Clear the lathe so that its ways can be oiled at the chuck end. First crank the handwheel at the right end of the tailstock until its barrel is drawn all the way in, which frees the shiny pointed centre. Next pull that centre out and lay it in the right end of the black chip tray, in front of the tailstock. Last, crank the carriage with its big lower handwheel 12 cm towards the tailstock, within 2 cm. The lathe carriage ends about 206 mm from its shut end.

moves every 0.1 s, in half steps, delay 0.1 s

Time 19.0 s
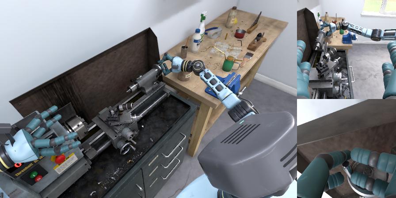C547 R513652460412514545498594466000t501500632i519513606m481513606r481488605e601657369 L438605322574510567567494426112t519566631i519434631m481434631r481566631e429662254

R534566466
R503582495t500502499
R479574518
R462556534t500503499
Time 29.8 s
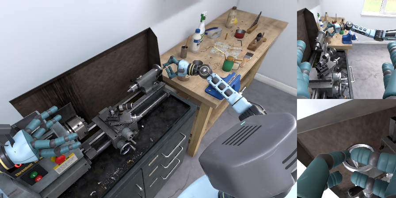C547 R519654453412514545498594467000t501499633i519513606m481513606r481487606e611661366 L438605321574510567567494426112t519566631i519434631m481434631r481566631e429662254

R474570525t500502499
R457550539
R443526554t500502499
R431508563
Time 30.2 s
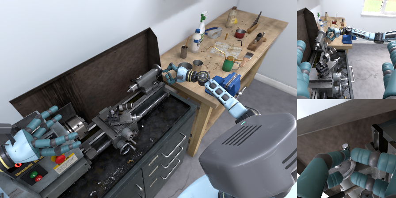C547 R517665455411514544498594467000t501498633i519513606m481513606r481487605e605665365 L438605322574510567567494426112t519566631i519434631m481434631r481566631e429662254

R433480555
R446454539t499500500
R474432516
R500420496
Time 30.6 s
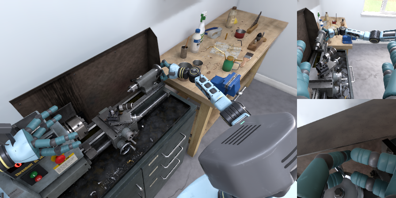C547 R507665465411513544498594467000t502502631i519513606m481513606r481487605e587656370 L438605322574510567568494427112t519566631i519434631m481434631r481566631e429662254

R515430483t499498501r500498502
R520448479
R522464475
R526476468t500498501r500496503
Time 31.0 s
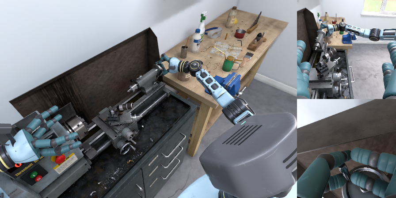C547 R508655464411514544498594467000t501502632i519513606m481513606r481490603e591654371 L438605322574510567567494426112t519566631i519434631m481434631r481566631e429662254

R540476458r500498502
R551476445t499498500r500499501
R550488447
R540504458
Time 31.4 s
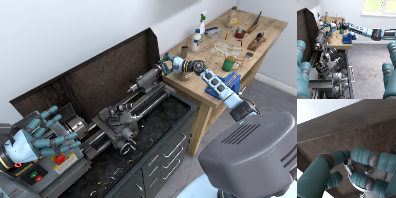C547 R513652459412514545498594466000t501499633i519513606m481513606r481487605e602657370 L438605322574510567567494426112t519566631i519434631m481434631r481566631e429662254

R525512474t500501499
Rt500502499
Rt500504498
R506502497t500505498
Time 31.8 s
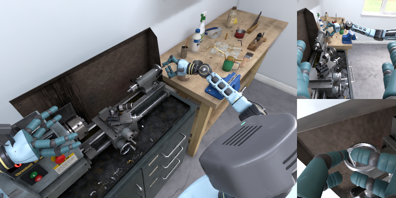C547 R518652454412514545498594467001t501496634i519513606m481513606r481487605e610659367 L438605322574510567567494426112t519566631i519434631m481434631r481566631e429662254

hold
hold
Rt500506498
Rt500507498
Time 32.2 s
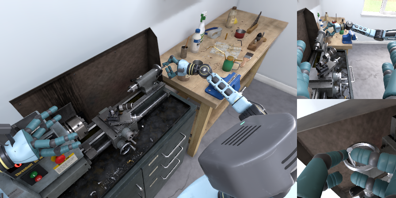C547 R518652454411514544498594467001t501496634i519513606m481513606r481487605e610659367 L438605322574510567567494426112t519566631i519434631m481434631r481566631e429662254

R502492505t500507497
R502484514t500509497
R518474518t500509496
R538464518t500508497
R545440496
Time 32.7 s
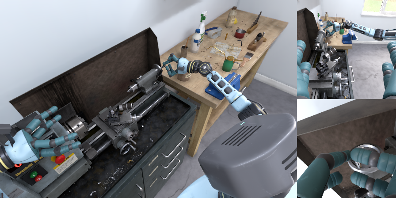C547 R519650456411514544498594466000t501503631i519513606m481513606r481487605e609658368 L438605322574510567567494426112t519566631i519434631m481434631r481566631e429662254

R536416469496498498500t499500500
R504422448491490491500t500496502
R471440438483482480500t500495502
R443464436476478472500t500496501
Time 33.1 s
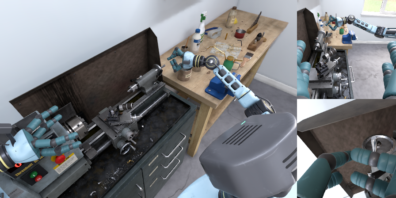C547 R523639452411517542501593464000t501504631i519513606m481513606r481487605e614654369 L438605322574510567567494426112t519566631i519434631m481434631r481566631e429662254

R429478438473478466500
R423486440473480461500
R422488437474482459500
R424488434475484458500
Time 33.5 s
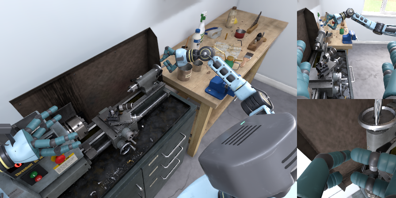C547 R512637442412538528522585453000t501501632i519513606m481513606r481487605e609645372 L438605322574510567567494426112t519566631i519434631m481434631r481566631e429662254

R423488431478486455500
R422490428479490453500
R422492425480494451500
R422498424483498451500
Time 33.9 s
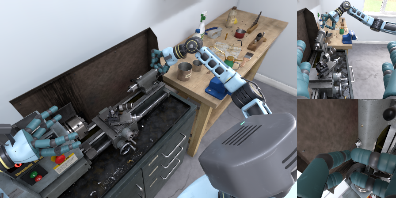C547 R499636432422560515544571446000t501501632i519513606m481513606r481487605e596635375 L438605322574510567567494426112t519566631i519434631m481434631r481566631e429662254

R423502422486500450500
R428512422489502452500
R432518426493504453500
R448522439495504461500
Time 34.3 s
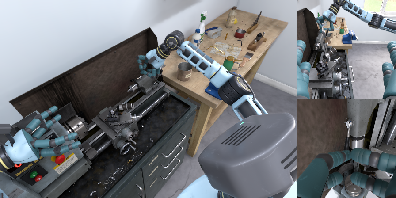C547 R488637420441580509561552441000t501501632i519513606m481513606r481487605e580624373 L438605322574510567567494426112t519566631i519434631m481434631r481566631e429662254

R463520454497504471500
R481516472
R492508485
hold
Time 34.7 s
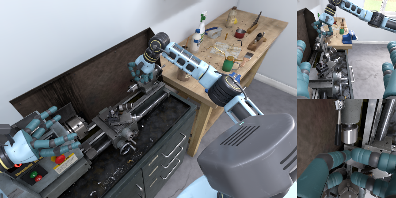C547 R481640413453588509567542439000t501501632i519513606m481513606r481487605e568619368 L438605321574510567567494426112t519566631i519434631m481434631r481566631e429662254

hold
hold
R504498497500500500500
hold
hold
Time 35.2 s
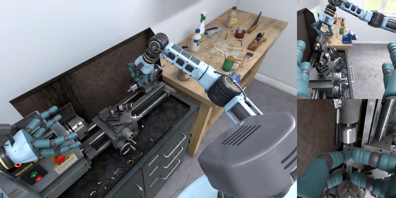C547 R481641413454588509567541438000t501501632i519513606m481513606r481487605e567619368 L438605322574510567567494426112t519566631i519434631m481434631r481566631e429662254

hold
Rt502492503i500504507m500504507r500496507
Rt506472506i500519520m500519520r500481520
Rt513450504i500539526m500539526r500461526
Rt513446497i500546518m500545518r500455518
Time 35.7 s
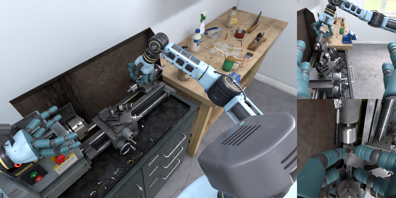C547 R481641413454588509567541438022t505483637i519522618m481523619r481477618e567618368 L438605322574510567567494426112t519566631i519434631m481434631r481566631e429662254

R504500497t510461493i500533508m500533508r500468508
Rt506479494i500521500m500521500r500479500
hold
Rr500495499
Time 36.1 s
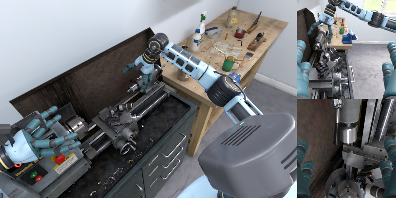C547 R481641413454588509567541438111t518436632i519563632m481563632r481437632e567619368 L438605322574510567567494426112t519566631i519434631m481434631r481566631e429662254

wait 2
Re494498499 Le502498501
R504500497e497496501 L504500497e507496499
Re501492503 Le510494498
Re503488506 Le513492498
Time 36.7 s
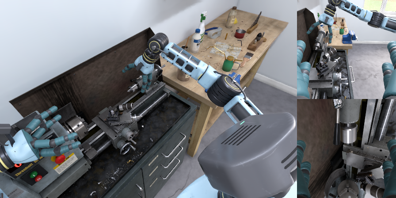C547 R481641413454588509567541438112t518434631i519566631m481566631r481434631e567618368 L438605322574510567567494426112t519566631i519434631m481434631r481566631e429662254

Re506486505 Le516488495
Re508484506 L504500500e521486495
R505500498500500500500e508480506 Le523482494
Re508478506 Le526480493
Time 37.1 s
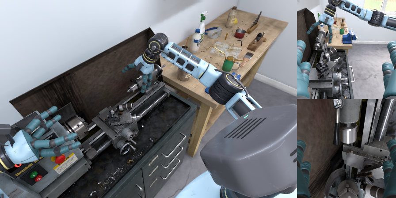C547 R481641413454588509567541438112t518434631i519566631m481566631r481434631e568617369 L438605321574510567568494427112t519566631i519434631m481434631r481566631e431660253

Re508474506 Le526478493
Re509474505 Le526476493
Re507472504 Le527474491
R504500497e505472503 Le527472491
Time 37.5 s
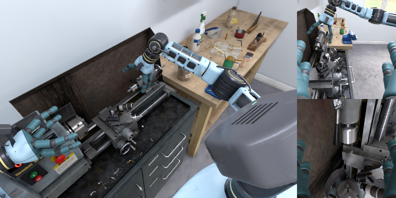C547 R481641413454589509567541438112t518434631i519566631m481566631r481434631e570613370 L438605322574510567568494427112t519566631i519434631m481434631r481566631e436657252

Re504472502 Le527470491
Re504472500 Le524472492
Re503474499 L504498497e522472491
Re501476498 Le519474494
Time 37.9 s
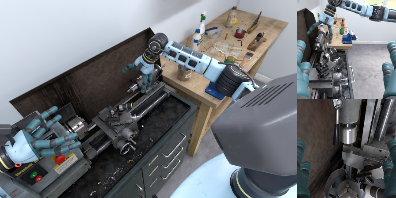C547 R481641413454589509567541438112t518434631i519566631m481566631r481434631e572609371 L438605322574510567567494426112t519566631i519434631m481434631r481566631e440653251

R504498497e499480497 Le516476495
Re498482499 Le513480496
R504496500
Re496490498 L503496499e505488498
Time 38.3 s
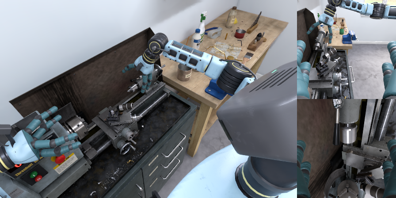C547 R481641412454589509567541438112t518434631i519566631m481566631r481434631e573605371 L438605321574510567567494426112t519566631i519434631m481434631r481566631e443650249

hold
hold
R504498497
hold
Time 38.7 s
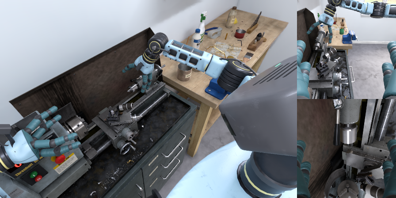C547 R481641413454589509567541438112t518434631i519566631m481566631r481434631e573604371 L438605322574510567567494426112t519566631i519434631m481434631r481566631e444649249

hold
R501502498t500503500i500496500m500496500r500504500 L507500499499500502500
R501506498t500505500i500495500m500495500r500505500 L513502500497500505500
R496514498r500505500 L523506503495502513500
R494520499t500504500i500496500m500496500r500505500 L533512506491502522500
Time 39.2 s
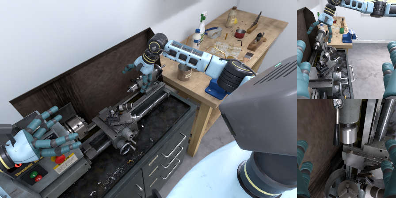C547 R481642413454589509567541438108t518438632i519562631m481563631r481438631e573605371 L438605322574512567568494426112t519566631i519434631m481434631r481566631e444649249

R491526500t500504500i500496500m500496500r500505500 L545518508488504532500
R489528499i500496500m500496500r500505500 L554524508484504539500
R488530501t500503500i500496500m500496500r500505500 L562532510481504544500
R489530499t500503500i500496500m500496500r500505500 L564540511480504546500
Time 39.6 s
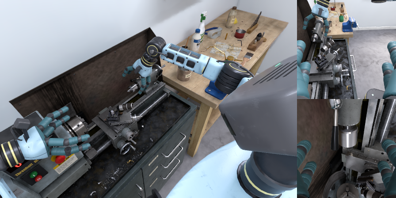C547 R479646413454589509567541438099t518442632i519558631m481558631r481444631e571606370 L445609323571528564567500425112t519566631i519434631m481434631r481566631e443647247

R489530499t500503500i500496500m500496500r500505500 L563552508478504547500
R489528499t500503500i500496500m500496500r500505500 L558564505476502546500
R488528501t500503500i500496500m500496500r500505500 L554584501474502545500
R489528499t500503500i500496500m500496500r500505500 L547600497472500544500
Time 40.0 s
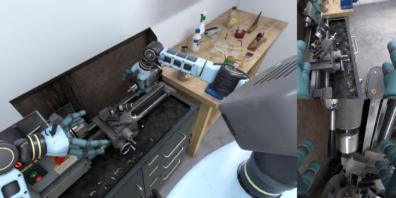C547 R476651413454589509567541438091t518446632i519553631m481553631r481449631e568607368 L454618325562553558565508424112t519566631i519434631m481434631r481566631e441644244

R489530499t500503500i500496500m500496500r500505500 L538618493472500542500
R489528499t500503500i500496500m500496500r500505500 L531630489473498538500
R493524501t500503500i500496500m500496500r500505500 L523638487473498535500
R494518499t500503500i500496500m500496500r500505500 L519642485474496534500
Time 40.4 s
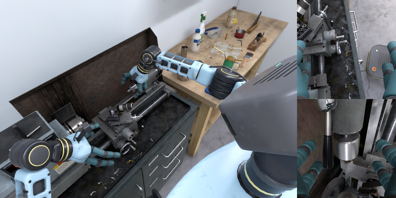C547 R474655413454589509567541438083t518450632i519549631m481549631r481455631e564608367 L459637324548573549563510423112t519566631i519434631m481434631r481566631e442644238

Rt500503500i500496500m500496500r500505500 L517644484475494534500
R501504498t500503500i500496500m500496500r500505500 L517644484476492537500
Rt500503500i500496500m500496500r500505500 L517642484481490540500
Rt500503500i500496500m500496500r500505500 L516636486484488544500
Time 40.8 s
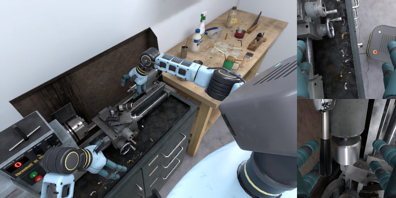C547 R473657414454589509567541438075t518453632i519544631m481545631r481460631e562609365 L461660322532586539564511424112t519566631i519434631m481434631r481566631e445644231

Rt500503500i500496500m500496500r500505500 L517626489491484547500e524508476
Rt500503500i500496500m500496500r500505500 L516614490497484550500
Rt500503500i500496500m500496500r500505500 L519596494505486550500
Rt500503500i500495500m500496500r500505500 L519578499511488548500
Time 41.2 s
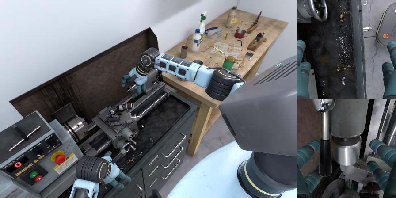C547 R473657414454589509567541438067t518457632i519540631m481540631r481466631e562609365 L462681320507593536565523428112t519566631i519434631m481434631r481566631e449645227

Rt500503500i500495500m500496500r500505500 L521556502518494548500
Rt500504500i500495500m500495500r500505500 L521538507523500546500
Ri500495500m500495500r500505500 L524522510529506544500
Rt500504500i500495500m500495500r500505500 L524510515532510542500
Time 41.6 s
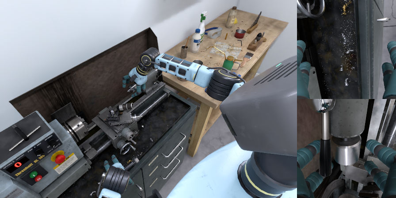C547 R473657414454589509567541438058t518461632i519535631m481536631r481471631e562609365 L464690321482588544559545433112t519566631i519434631m481434631r481566631e454647224

Rt500504500i500495500m500495500r500505500 L527500517533516540500
Rt500504500i500495500m500495500r500505500 L531494518534520538500
Rt500505500i500495500m500494500r500505500 L536492521533524537500
Rt500505500i500494500m500494500r500505500 L540494523530526534500
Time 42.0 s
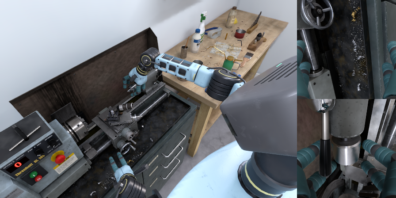C547 R473657414454589509567541438048t518465632i519529631m481530631r481477631e562609365 L468690324469574560541567439112t519566631i519434631m481434631r481566631e458647220

Rt500506500i500494500m500494500r500505500 L538496522524524528500
Rt500506500i500494500m500494500r500505500 L534496518518522523500
Rt500506500i500499500m500494500r500505500 L524498510512514515500
Rt500506500m500494500r500505500 L513498505507508508500
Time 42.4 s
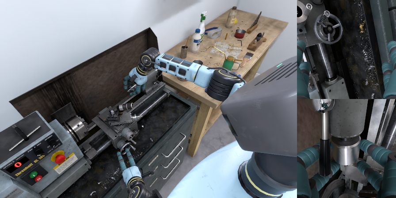C547 R473657414454589509567541438036t518472632i519525632m481523632r481482631e562609365 L473690328467560573523580444112t519566631i519434631m481434631r481566631e461648218

Rt500501499i500500499m500494500r500505500
Rm500494500r500505500
Rm500494500r500505500
Rm500494500r500505500
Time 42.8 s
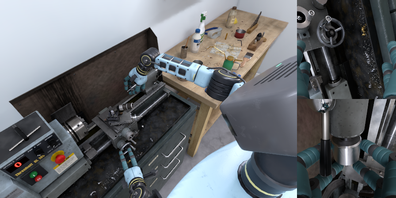C547 R473657414454589509567541438037t518473631i519526631m481517632r481488631e562609365 L474690329468558575520581445112t519566631i519434631m481434631r481566631e462648218

Rm500494500r500505500
Rm500494500r500505500
Rm500494500r500502500
R506496497i500499500m500494499r500500499 L504498497
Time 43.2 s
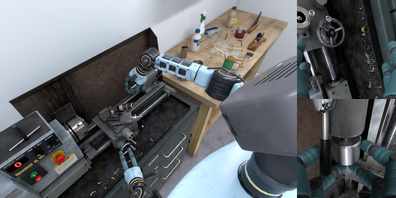C547 R473657414454588509567541438037t518473631i519526631m481510632r481492632e562609365 L474689329468558575520581445112t519566631i519434631m481434631r481566631e462648218

Rt500509498i500486496m500487494r500514493
R506498497t500521493i500469487m500473482r500530481
Rt500531486i500456475m500464470r500539468
Rt500528488i500460479m500467473r500535472
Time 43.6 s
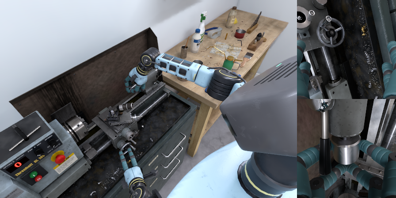C547 R473657413454588509567541438032t518475630i519524631m481504630r481496630e563609366 L474689328468558575520581445112t519566631i519434631m481434631r481566631e462648218

Rt500530486i500457475m500464469r500538468 L503498499
hold
R503498495
R497498489r500538467
R490498481
R482498470
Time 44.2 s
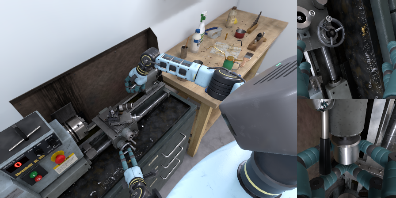C547 R473657413454588509567541438031t518476630i519523631m481505630r481496630e563609366 L474689329468558575520581445112t519566631i519434631m481434631r481566631e462648218

R474498464
R471498460
R471496460
R471496460
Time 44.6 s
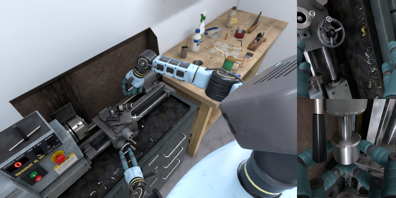C547 R469657409454589509568541439031t518476630i519523631m481505630r481496630e561609365 L474689329468558575520581445112t519566631i519434631m481434631r481566631e462648218

R472496463
R476496467
R483494473
R491494482
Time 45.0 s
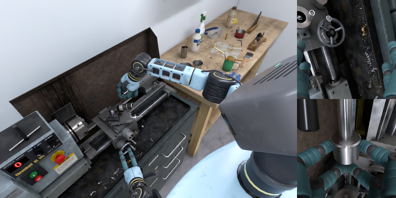C547 R464658403454589509568541439031t518476630i519524631m481505630r481496630e558609363 L474689328468558575520581445112t519566631i519434631m481434631r481566631e462648218

hold
hold
hold
R514496487 L510498503503506504500
R528496476 L519498507506512510500
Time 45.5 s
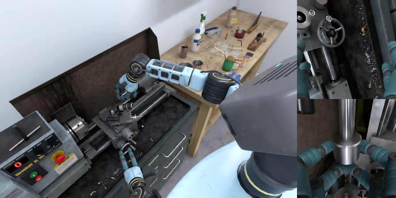C547 R463657402454588509567541438031t518477630i519524631m481505630r481496630e557609362 L474689329468558575520581445112t519566631i519434631m481434631r481566631e462648218

R553500460499500497500t500523491i500462480m500469476r500533475 L528498512509516514500
R580504449497500496500i500463481m500470477r500532476 L533498515510518516500
R605520458493500492500t500525490i500460478m500466473r500535472 L529498513509516514500
R623534476490500488500t500528487i500456473m500463468r500538467 L522500509506512510500
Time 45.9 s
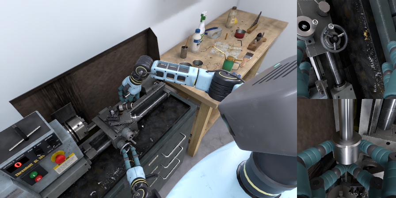C547 R469658397455589509567540438031t519476630i519524631m481505630r481496630e566612367 L477689330470554579511584447112t519566631i519434631m481434631r481566631e462649218

R631548496485500485500 L515500506504508505500
R633554508484498483500
R633560517482498482500
R631566521483498480500
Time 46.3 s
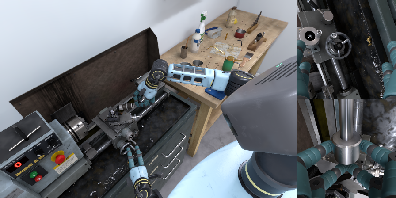C547 R488664395460592503569533436031t519477630i519524631m481505630r481496630e583616371 L480689332472550582505586449112t519566631i519434631m481434631r481566631e463649219

R619580523484500483500 L502498496
R603598522488500485500
R577616522t500526489i500459476m500466472r500536471
R554628521497500494500t500520493i500466484m500472480r500530479
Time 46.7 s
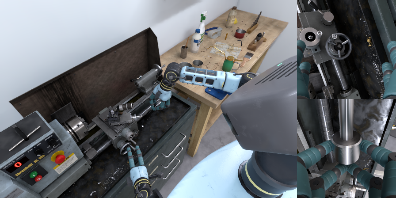C547 R506676399468595495572521434031t519476630i519524631m481505630r481496630e594620372 L480689332472550582505586449112t519566631i519434631m481434631r481566631e463649219

R537630519t500519493i500467484m500473481r500529480
R527622518t500523492i500463481m500469477r500532476
R519598512501500498500t500526490i500459477m500466473r500535472
R512574506t500528487i500456473m500463468r500538467
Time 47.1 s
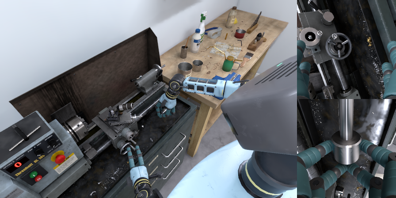C547 R513697403471595493573517433032t519476630i519524631m481505630r481496630e594627369 L480689332472550582505586449112t519566631i519434631m481434631r481566631e463649219

R506550501
R503536499t500526489i500459476m500466472r500536471
R501520498t500520493i500466483m500472480r500530479
Rt500519493i500467484m500473481r500529480
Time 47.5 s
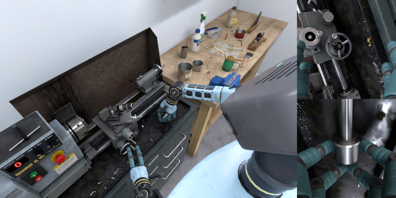C547 R515707404471595493573517434031t519476630i519524631m481505630r481496630e591631367 L480689332472550582505586449112t519566631i519434631m481434631r481566631e463649219

hold
hold
hold
Rt500523492i500463481m500469477r500532476
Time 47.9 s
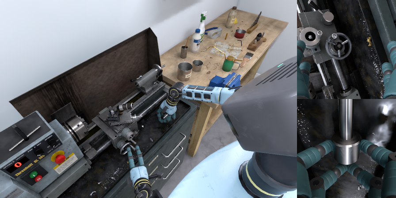C547 R515708404471595493573517434032t519476630i519524631m481505630r481496630e591631366 L480689332472550582505586449112t519566631i519434631m481434631r481566631e463649219

Rt500519494i500469486m500474483r500527482
Rt500506498i500489497m500490495r500510495
Rt500499500i500501500m500501500r500499500
Rt500497500i500503500m500503500r500497500
Rt500495500i500505500m500505500r500495500
Rt500483501i500516500m500527501r500470501
Rt500486501i500517500m500527501r500467500
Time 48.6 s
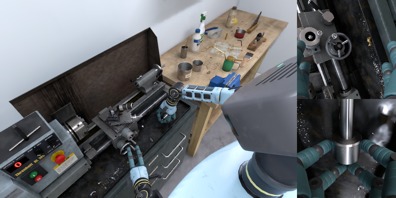C547 R515708404471596493573517434039t519473630i519528631m481509630r481493630e591631366 L480689332472550582505586449112t519566631i519434631m481434631r481566631e463649219

Rt500494501i500508500r500476500
Rt500503500i500501500r500490499
Ri500498500r500498500
Ri500497500
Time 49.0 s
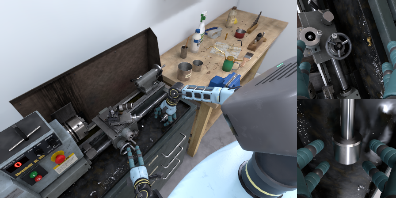C547 R515708404471596493573517434062t519462631i519539631m481534632r481464631e591631366 L480689332472550582505586449112t519566631i519434631m481434631r481566631e463649219

Rm500501500
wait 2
R501496498
R504486500
R507472499i500499500
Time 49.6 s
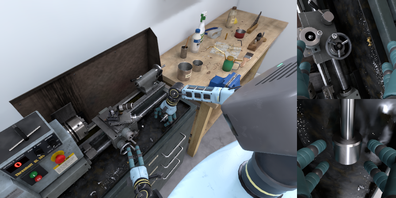C547 R515708404471596493573517434057t519464631i519537631m481535631r481464631e591631366 L480689332472550582505586449112t519566631i519434631m481434631r481566631e463649219

R512454502
R518438505
R533422510
R550414517
